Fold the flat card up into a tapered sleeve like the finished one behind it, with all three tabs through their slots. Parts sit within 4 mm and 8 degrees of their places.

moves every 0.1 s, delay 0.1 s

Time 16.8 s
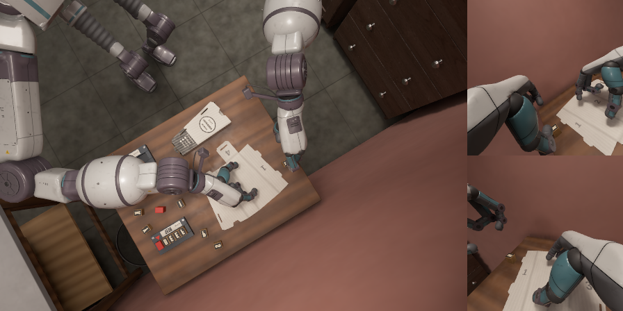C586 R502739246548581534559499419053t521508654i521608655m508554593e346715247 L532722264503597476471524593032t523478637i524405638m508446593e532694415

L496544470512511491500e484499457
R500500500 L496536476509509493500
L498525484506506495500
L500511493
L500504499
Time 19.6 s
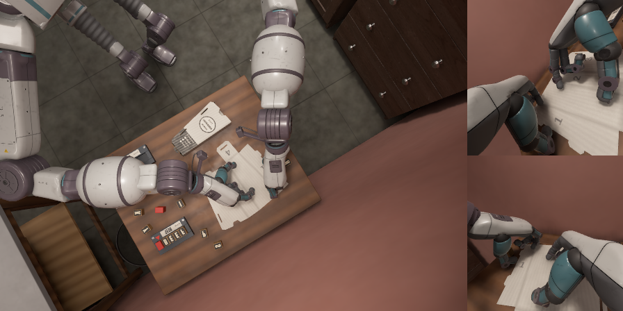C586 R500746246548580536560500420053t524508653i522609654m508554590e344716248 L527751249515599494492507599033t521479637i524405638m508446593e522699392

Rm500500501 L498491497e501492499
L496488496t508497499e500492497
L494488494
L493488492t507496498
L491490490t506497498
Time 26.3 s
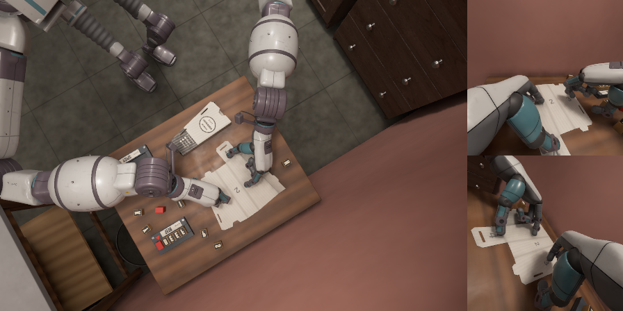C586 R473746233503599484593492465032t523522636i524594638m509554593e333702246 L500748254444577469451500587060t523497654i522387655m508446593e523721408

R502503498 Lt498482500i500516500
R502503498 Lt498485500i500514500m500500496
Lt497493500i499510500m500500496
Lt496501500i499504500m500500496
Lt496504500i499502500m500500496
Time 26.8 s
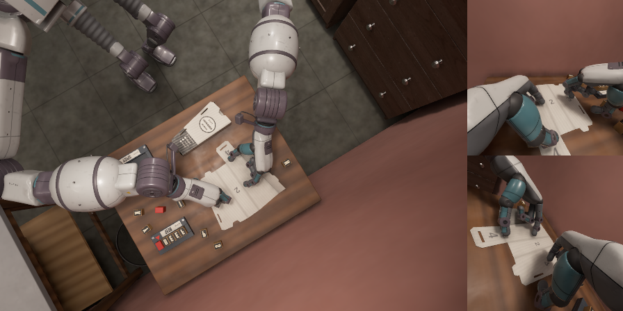C586 R474746233503599484593492465032t523522636i524594638m509554593e334702246 L500748254444577469451500587048t525487654i523392655m509446587e523721408

R500503499 L498512500t496506500i499500500m500500496
R499508499 L498513500t496507500i499499500m500500498
R499511500 Li498498500m500500501
R500512500 Lt495508500m500500503
R502510500 Li498498500m500500504
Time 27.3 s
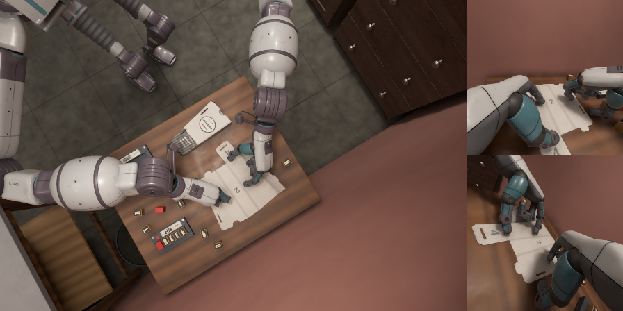C586 R473749233503599484593492465032t523522636i524594638m509554593e333703246 L500748254444577469451500587049t526488654i523391655m509446584e523721408

R505506500 Lt495507499m500500504
R508504501 Li498497500m500500503
R509504502 Lm500500503
R508504502
R506504501t501500501 Lm500500502
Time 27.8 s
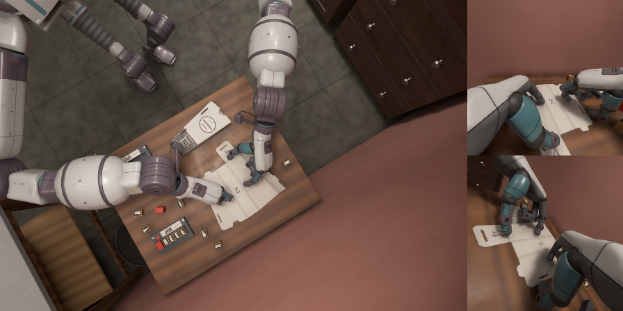C586 R475750234502599484593492465033t521521636i524594638m509554593e335704246 L500748254445577469451500587053t526492654i523391655m508446589e523721408

R506505501
R505505500t503501500
Rt505502500
Rt507502500
hold
R504504500t507503499 Lm500500501
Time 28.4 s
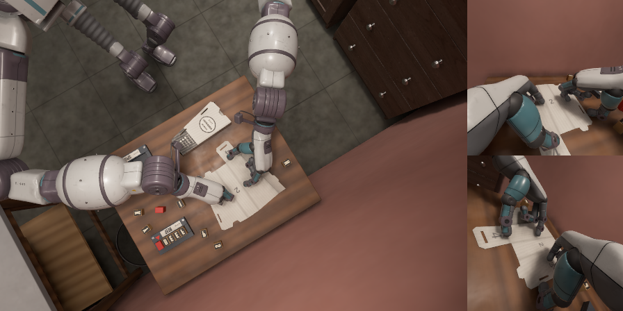C586 R476749234502599484593493465034t521520637i524594638m509554593e336704246 L500748254445577469451500587053t525492654i523390655m508446591e523721408

R503499500t507503499
R502493500t508503499
R504486502
R507482504t507503498
R511481506t507503498
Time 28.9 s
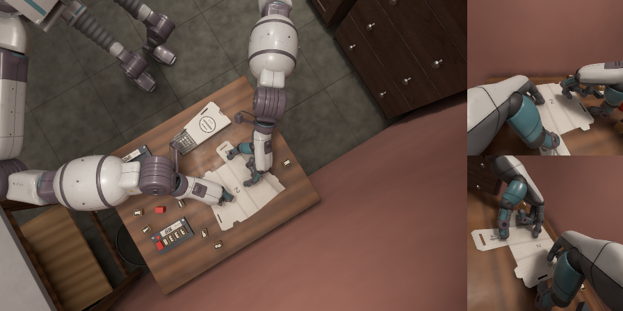C586 R476745234503599484593492465033t523521637i524594638m509554593e336704246 L500748254445577469451500587053t525492654i523391655m508446591e523721408

R514481508t507504498
R516484509t504502499
R515488508
R510495504t501501500e511498499
Re503496499
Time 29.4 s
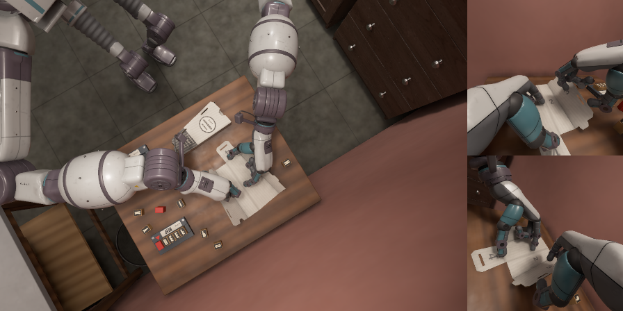C586 R482736238503599485593492465031t527523636i524594638m509554593e343703244 L500748254445577469451500587053t526492654i523391655m508446591e523721408

R501502499t499501501
Rt499501501
Rt499500501
Rt499500500
Rt499500500
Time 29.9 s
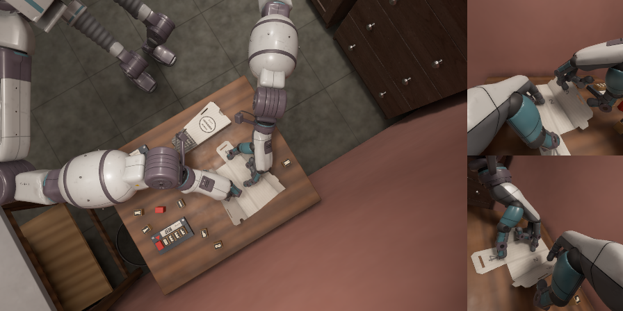C586 R482736239503599484593492465031t526522637i524594638m509554593e343702244 L500748254445577469451500587054t526492654i523391655m508446591e523721408

Rt499500500
Rt498500501i499500501
R497497494502503498500t498496507i498504507
R491491489505507496500t500494509
R489489484507511494500t497496505
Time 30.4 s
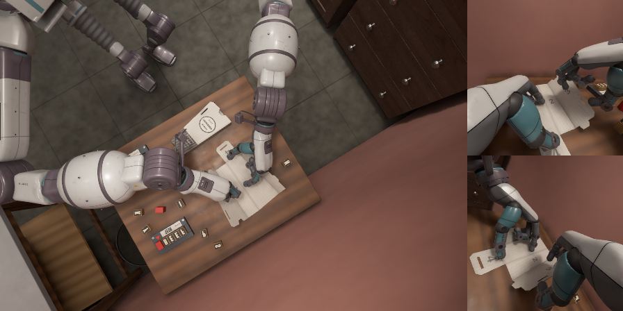C586 R481735238504599486592491462036t523519641i523597643m509554593e343702244 L500748254445577469451500587054t526492654i523391655m508446591e523721408

R491491483508512493500t498498504i500501502
R495495483508513492500t497499503i499502504
R498497482508513492500t500498505i499503506
R500499481508513492500t501499502
R501501480508513492500t501498504i500503505
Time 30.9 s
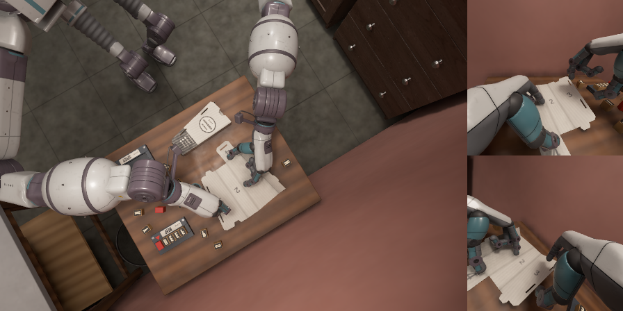C586 R478730230516599498580486441043t520515649i521602650m509554593e335701245 L500748254445577469451500587054t526492654i523391655m508446591e523721408

R500504481508513492500t497494504i500506504
R500507482508513492500t498494503
R498509484508513492500t501495502
R496510487508513492500
R494514490508513492500t502499500
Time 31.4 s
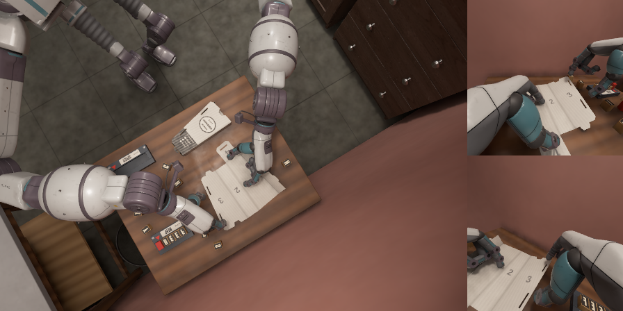C586 R478732222530595507561486422053t520508653i521608655m509554593e331702246 L500748254445577469451500587054t526492654i523391655m508446591e523721408

R492518492508513492500e485501504
R492522494508512493500e485501504
R493522495507511493500e488502504
R497522498506508493500e489505504
R502519500504505492500e492505503
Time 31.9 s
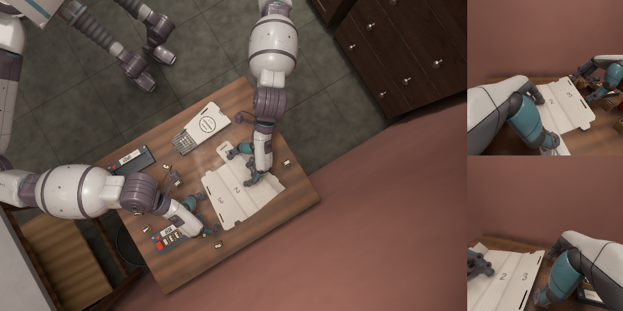C586 R474740219545589511541490409053t521508653i521608655m509554593e325703248 L500748254445577469451500587054t526492654i523391655m508446591e523721408

R510514506502503494500
R517507511
R523503514500499500500
R524501514500496500500
R524501514498494499500
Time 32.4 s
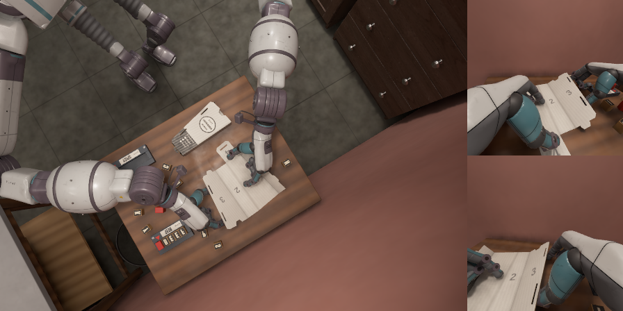C586 R481744224551585512539490408053t521508653i521608655m509554593e327708249 L500748254445577469451500587054t526492654i523391655m508446591e523721408

R522500514496494498500
R519498514492497496500
R516494514488501494500
R514492513488504493500e509512502
R514493513491505493500
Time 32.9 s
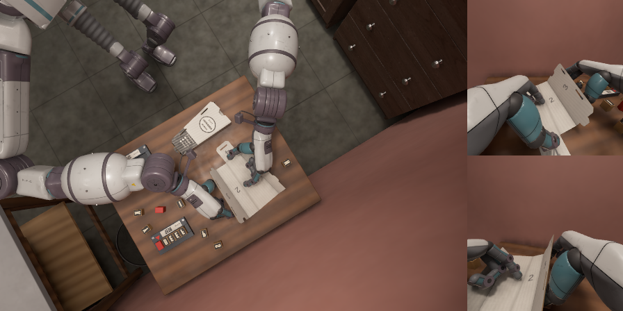C586 R491741231556583503542475413053t518508653i521608655m509554593e334714249 L500748254445577469451500587054t526492653i523391655m508446591e523721408

R511495509494505495500t504499501
R505499504497504498500 Li498497499
R499502498498500499500t503499501 L497510499498501497500t496503500
R494505496498495499500 L496505500491503494500t496504500i498496499m500500501
R489505496497491499500 L495503499489507494500t493504500i499496500
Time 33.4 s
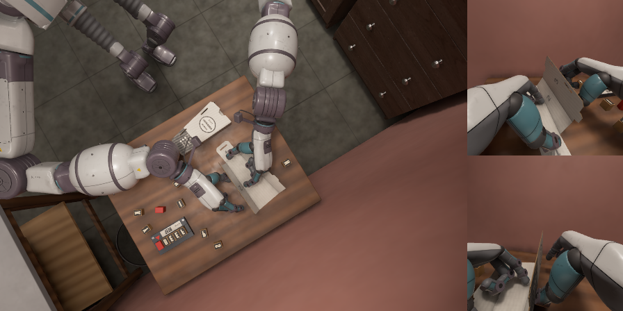C586 R494740234561579494537465414054t522507654i521608655m509554593e337718249 L500748254446577467452504588057t528495653i522389655m508446591e523722409

R486503499497489498500 L493504498491511497500t493504500m500500501
R488502501499488498500t501500499 L494507496495512500500t491505499e496505495
R492502502500488499500t500500499i501497500m500500499 L496509495499510501500t490506499
R496501501501489499500t499509500i501489500m500500497 L498509496501508502500t488506499
R498502502501489499500t498500500i500501500m500500499 L498510497501507502500t487505499
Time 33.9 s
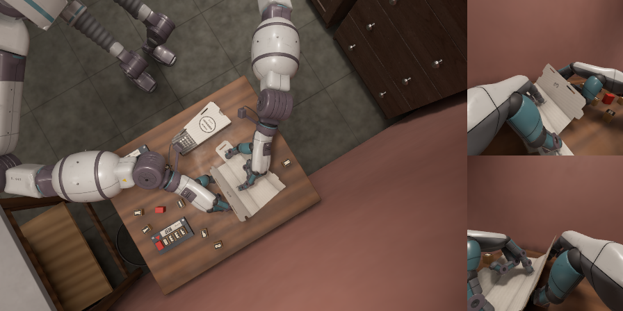C586 R488740235563578504552462424053t523507653i521606655m509554593e326712250 L497747253441575471468511594061t528497654i521385655m508446592e522723408

R500502502501489499500m500500501 L498509498500505501500t486505499
R502501502500489500500i500508500 Lt485505498
R504501501500489500500 Lt484505498i501500500
R504502502500489500500i501504500 Lt483506498
R505502502502488500500 Lt482506498i502500500
